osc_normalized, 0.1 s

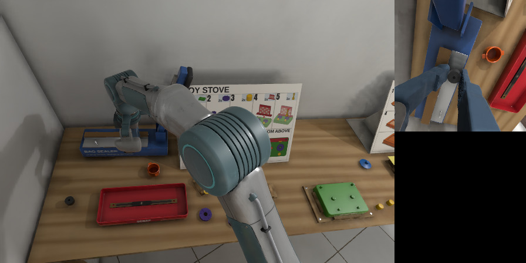R 679 -18 81, 0 0 -100, -84 55 0, 24. Base. Camera 219 172 752, 43 -46 -78, -65 -76 9

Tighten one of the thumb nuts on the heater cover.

[0.013, 0.010, 0.000, 0.000, 0.000, -0.325, 0.64, 0.000, 0.000, 0.000]
